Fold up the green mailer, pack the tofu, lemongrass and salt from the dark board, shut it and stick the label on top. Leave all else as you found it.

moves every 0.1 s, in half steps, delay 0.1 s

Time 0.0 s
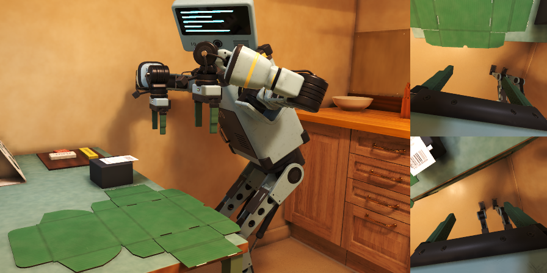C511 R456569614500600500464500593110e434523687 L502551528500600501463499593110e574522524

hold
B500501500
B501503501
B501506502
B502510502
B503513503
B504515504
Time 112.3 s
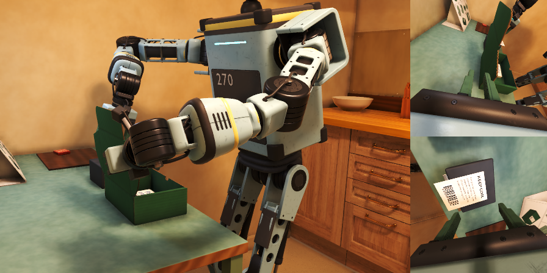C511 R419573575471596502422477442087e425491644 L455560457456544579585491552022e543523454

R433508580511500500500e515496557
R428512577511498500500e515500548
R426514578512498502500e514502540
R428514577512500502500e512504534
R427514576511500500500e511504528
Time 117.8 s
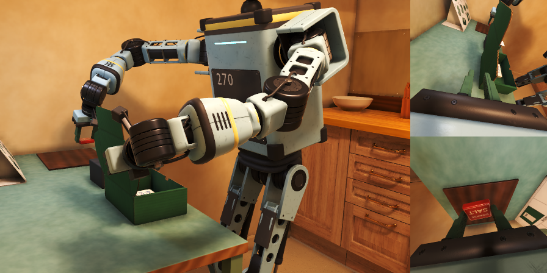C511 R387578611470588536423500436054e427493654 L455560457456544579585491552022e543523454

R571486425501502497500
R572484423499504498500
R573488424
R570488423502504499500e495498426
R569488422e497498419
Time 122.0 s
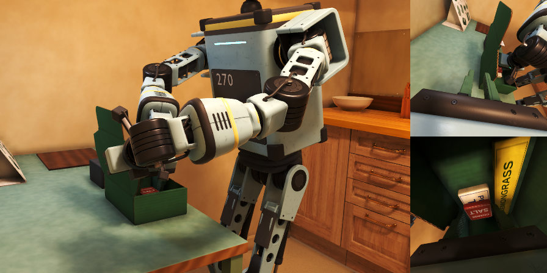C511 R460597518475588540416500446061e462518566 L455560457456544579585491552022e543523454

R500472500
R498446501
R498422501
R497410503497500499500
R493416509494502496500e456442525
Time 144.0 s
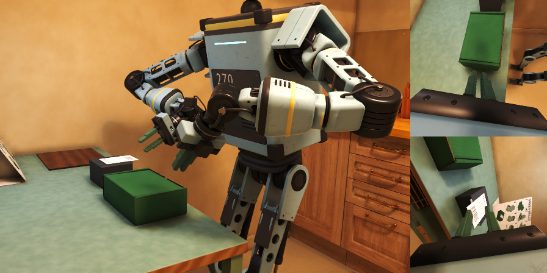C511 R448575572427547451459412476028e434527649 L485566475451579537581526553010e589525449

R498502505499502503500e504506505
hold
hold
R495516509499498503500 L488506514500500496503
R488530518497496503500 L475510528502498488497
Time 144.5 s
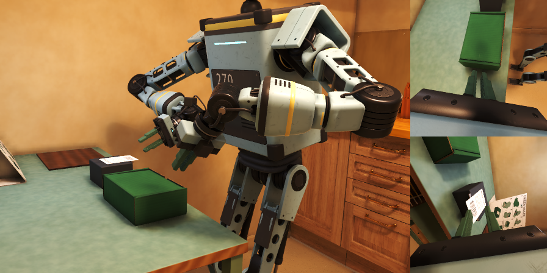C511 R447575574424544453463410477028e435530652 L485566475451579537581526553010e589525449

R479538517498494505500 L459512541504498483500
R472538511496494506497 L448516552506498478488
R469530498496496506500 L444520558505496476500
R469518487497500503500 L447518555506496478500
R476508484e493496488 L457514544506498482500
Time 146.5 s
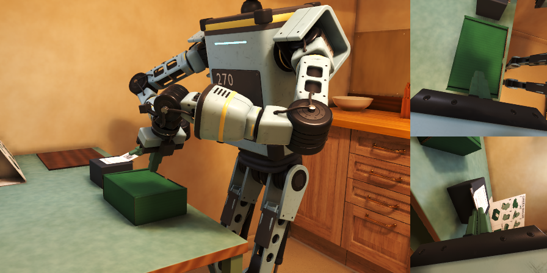C511 R437584574422535448471406480000e436529655 L467573494472587541583500556000e557536456

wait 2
R505506502
R506496504
R511478506503498497500
R515458509500500500500
R512444508497500503500e496480512
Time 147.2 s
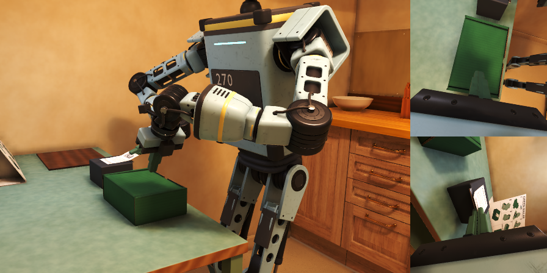C511 R438582575423537448470407479000e436528657 L466573494472587541583500556000e557536456

R509440507497500503500e496478510
R506446504496500506500e496484510
R503458501496500506500e498490505
R501476502
hold
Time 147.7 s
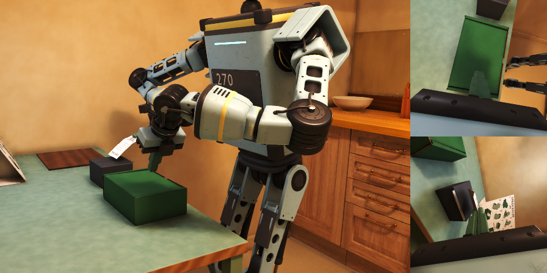C511 R440567576422532447474405482000e435523659 L467573494472587541583500556000e557536456

R500500500
hold
R500500496
R507502480
R515502459
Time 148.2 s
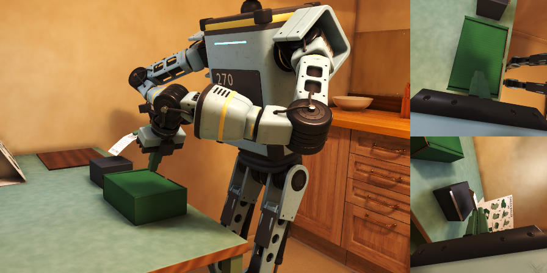C511 R440566576421531447474405482000e435523659 L467573494472587541583500556000e557536456

R524504434
R529504414e496542396
R531504407e502540389
R531502407e511536396
R533504408e519532399
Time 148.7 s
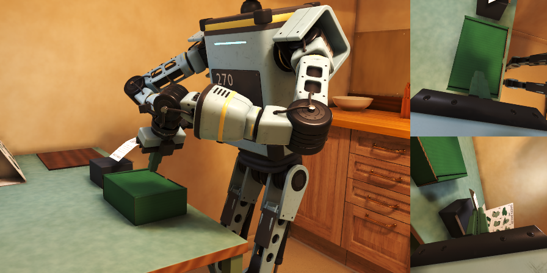C511 R446567558421531447474405482000e434533637 L467573494472587541583500556000e557536456

R533504408e525528403
R533504408e530524410
R533504406e533518413
R531504407e536514416
R531506413e540512423
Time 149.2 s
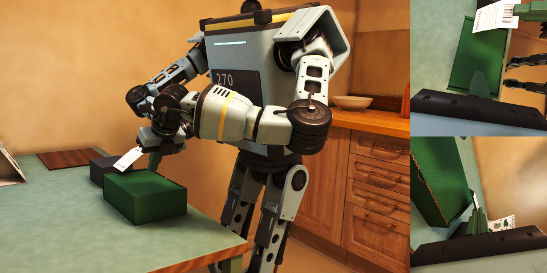C511 R455568532421531447475405482000e441540611 L467572494472587541583500556000e557536456

R526518437498500501500e536514446
R520530464
R514542488499500503500
R511544500497498503500
R509542507497498503500
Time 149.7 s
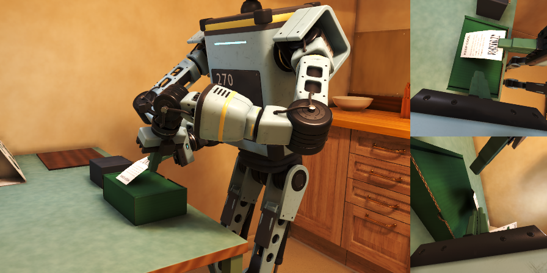C511 R462574517420529447476404483000e451544598 L467573494472587541583500556000e557536456

R508536508497500503500 L499500503
R509528505 L492506512
R506520504 L481514527
R503510503 L470524547
L464528558
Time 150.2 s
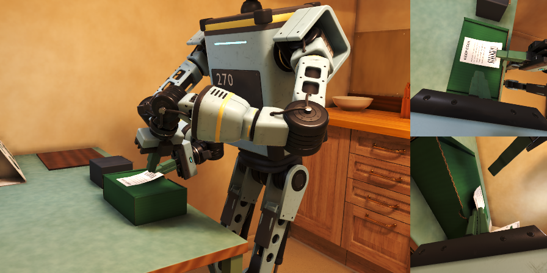C511 R464583519420526446478404485000e454549599 L465574497472587541583500556000e554537458

L468530554
L477530544
L486528530
L494526518
L498522512
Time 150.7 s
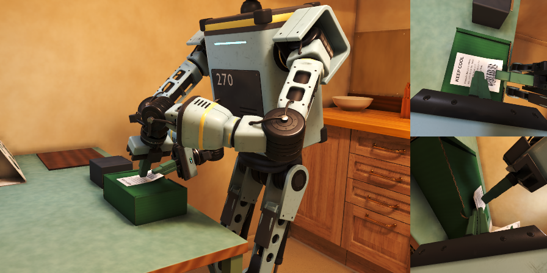C511 R464584519420527446478404485000e455549600 L457582510472587541583500556000e546542465

L499516509
R501496497499500503500 L500514506
R501494497
hold
hold
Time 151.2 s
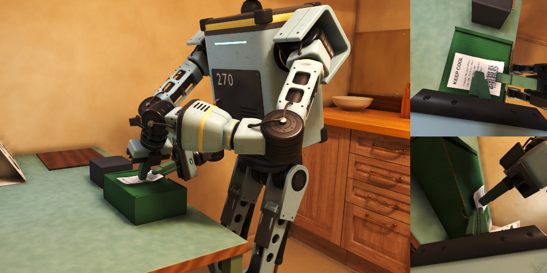C511 R464584519420527447478404484000e455549600 L457584511471587541583501556000e546543466

L494512500
L485512495
L473510487
L465510478
L461510475
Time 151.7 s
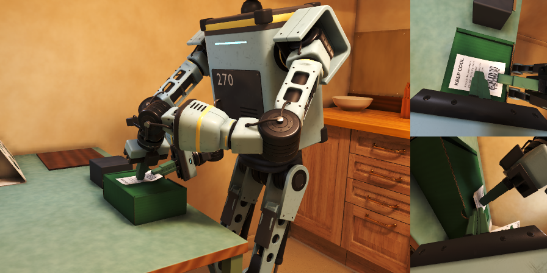C511 R464584519420527447478404484000e455549599 L454584510473587542583499556000e543543466

R507496501498498501510 L461508473
R505496502 L470508480
R503496503500498500505 L479510485
R500494500e494492496 L487510490
R497496499
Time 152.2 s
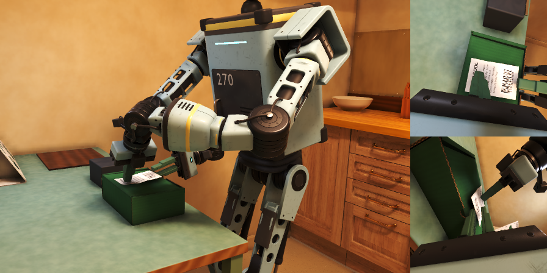C511 R464582519420525446479403486014e454549599 L447584505472586542583500556000e538541468

hold
L499510498500500500500
R501498502
R507498506
R515500509
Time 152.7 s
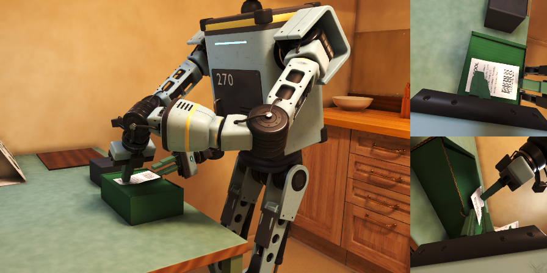C511 R465582519420525446479403486014e454548599 L446584505472586542583500556000e537541468

R518498512
R517498510
R509498511500500500506e507514512
R493494520e498516531 L498508496
R474488532499500498509e487512553 L501504497
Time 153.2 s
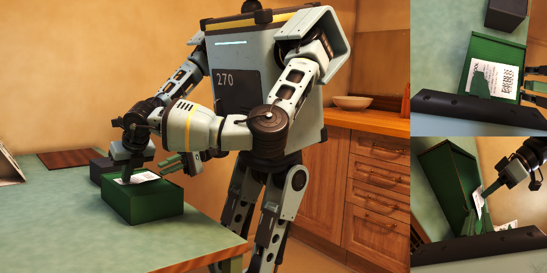C511 R469581522420525446479403485019e455550600 L446584505472586542583500556000e537541468

R455480547e478508576 L505494502
R441474561502500499516e462494587 L516484508
R434474566506500493500e451474585 L539482525e527498482
R433476563508500488519e449458582 L559490538
R428478560510500483500e452448583 L564498540
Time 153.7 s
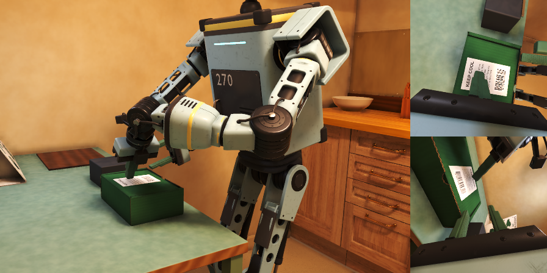C511 R456576536421529446476404483044e447549620 L450581507472587541583500556000e540541466

R431484557513500479511e458446580 L558508536
R444486547513500484500e469452565 L537518526
R460490534508500488500e481464547 L519524514
R479496517 L509522507
L508518503
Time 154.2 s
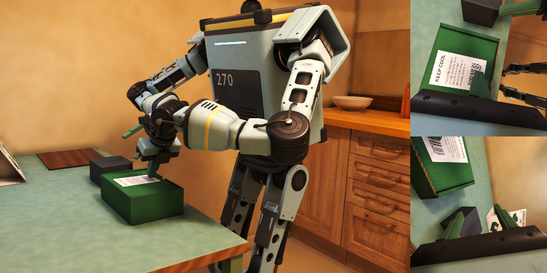C511 R440571549427546450462411474069e437536639 L463584516472587541583500556000e549544464

hold
hold
hold
hold
L505504502
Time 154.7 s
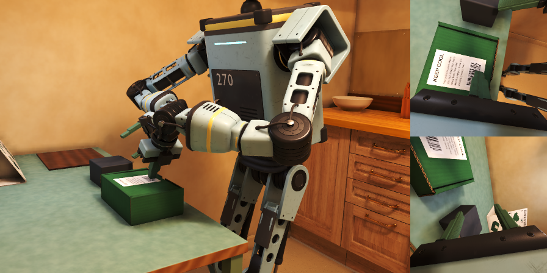C511 R439571550427547450461412474069e436536640 L463585516471586542583501556000e550545464

L504494500498500496510
L508476492497500499507
L514460481496500502517
L531460459491500504500
L545462442487500505521
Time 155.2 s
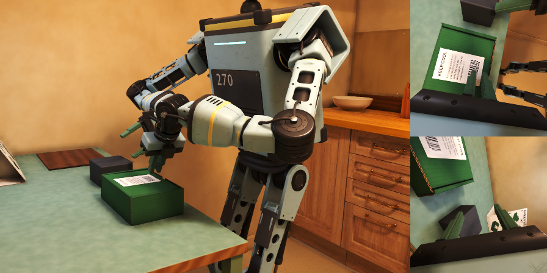C511 R439571550427547450461411474069e436536640 L466579513471587539583502556019e551542462

L553464435485498506500
L554464432485498506515
L552466433485500506500
L550466434485500506515
L552466433483498505500
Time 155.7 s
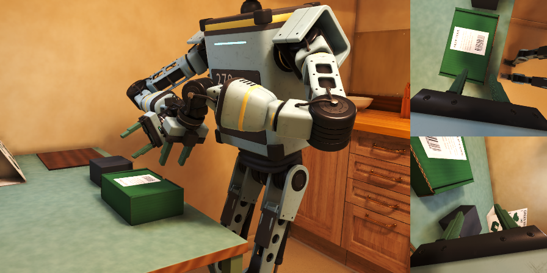C511 R439571550427547450461411474069e436536640 L481569495465590526581516556055e568533452

R500500500 L552466437484498504508
L543472447489500505500
L530482462493500503500
L514490481494500502500
hold
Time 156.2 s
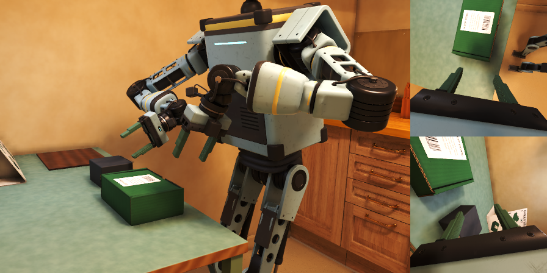C511 R439571550427547450461411474069e436536640 L492561481461591515580526554070e585522447

L500502500
hold
hold
L500500500
hold
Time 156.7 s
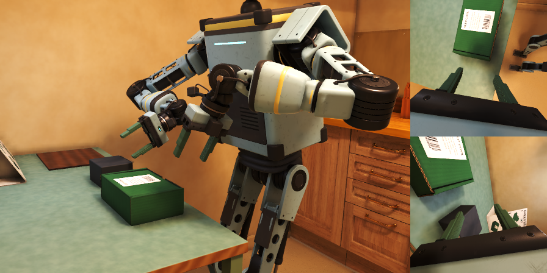C511 R439571550427547450461412474069e436536640 L492561481460591515580526554070e586521447

hold
hold
hold
hold
hold
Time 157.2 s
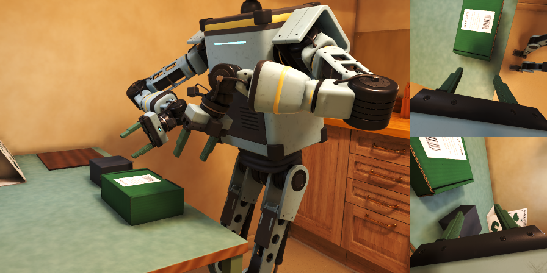C511 R439571550427547450461412474069e436536640 L492561481460591515580526554070e586521447

done
